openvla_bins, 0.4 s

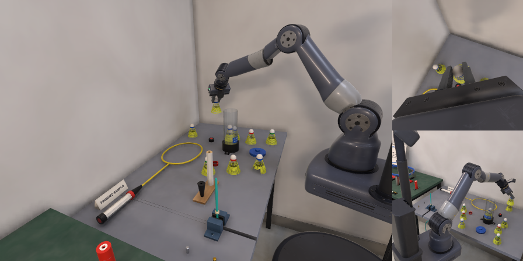R 113 -174 1235, -10 49 87, 97 -14 19, 25. Base. Camera 526, -6 -93 -36

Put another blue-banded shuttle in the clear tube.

141 95 61 128 112 123 44 128 128 128
